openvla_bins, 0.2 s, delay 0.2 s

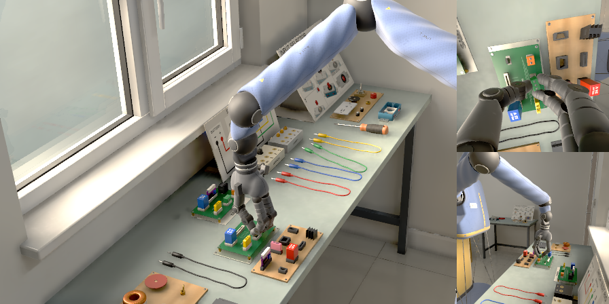R 72 204 1892, 13 89 43, 73 20 -65, 1, tips 0 -11 175, 15 16 178, -15 9 176. Camera 1110, -6 -89 -46

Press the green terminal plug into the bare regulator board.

127 128 128 129 130 129 0 128 124 130 128 130 128 128 131 129
